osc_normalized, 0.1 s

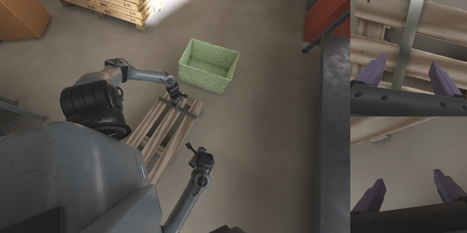R 311 45 343, 3 13 -99, 84 53 9, 94. L 361 463 256, 20 -14 -97, -73 -68 -6, 84. Base. Camera 179 53 1125, 12 34 -93, 94 -34 0

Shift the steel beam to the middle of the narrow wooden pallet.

[0.000, 0.000, 0.000, 0.000, 0.000, 0.000, -1.00, 0.030, 0.007, -0.097, -0.032, 0.005, -0.025, -0.79, 0.000, 0.000, 0.000]
